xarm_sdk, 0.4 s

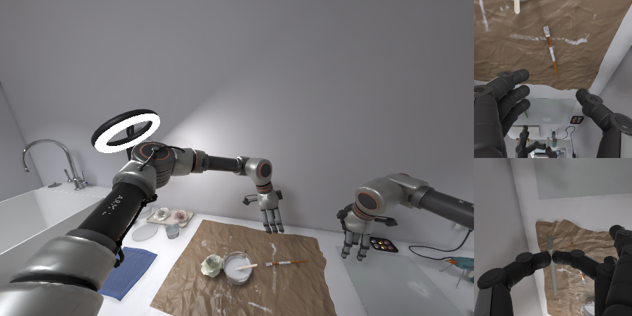R 725 -98 211, 42 10 -90, -87 -24 -44, 0, tips 0 -11 129, 23 78 144, 0 7 131, -23 79 145. L 660 141 212, 11 -29 -95, 96 27 3, 62, tips 0 40 145, 23 -39 146, 0 -39 146, -23 -39 146. Base. Camera 133 42 642, 85 43 -31, 45 -89 0
right.set_servo_cartesian([725.3, -98.5, 210.6, -154.2, -0.8, -75.2])
right.set_gripper_position(1)
right.move_thumb(0.0, -11.4, 129.2)
right.move_index(23.0, 78.4, 144.4)
right.move_middle(0.0, 6.5, 131.3)
right.move_ring(-23.0, 78.6, 144.6)
left.set_servo_cartesian([660.1, 141.5, 211.9, 178.0, 18.1, 104.8])
left.set_gripper_position(415)
left.move_thumb(0.0, 40.4, 144.6)
left.move_index(23.0, -38.9, 146.4)
left.move_middle(0.0, -38.9, 146.4)
left.move_ring(-23.0, -38.9, 146.4)
base.move(0.0, 0.0, 0.0)

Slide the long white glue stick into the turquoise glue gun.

right.set_servo_cartesian([725.1, -98.4, 210.4, -154.3, -0.7, -75.1])
right.set_gripper_position(0)
right.move_thumb(0.0, 4.6, 117.2)
right.move_index(23.0, 77.4, 145.3)
right.move_middle(0.0, -18.0, 110.8)
right.move_ring(-23.0, 77.6, 145.5)
left.set_servo_cartesian([660.2, 141.4, 211.9, 178.0, 18.1, 104.8])
left.set_gripper_position(420)
left.move_thumb(0.0, 41.0, 144.9)
left.move_index(23.0, -39.4, 146.5)
left.move_middle(0.0, -39.4, 146.5)
left.move_ring(-23.0, -39.4, 146.5)
base.move(6.5, -22.5, 0.0)
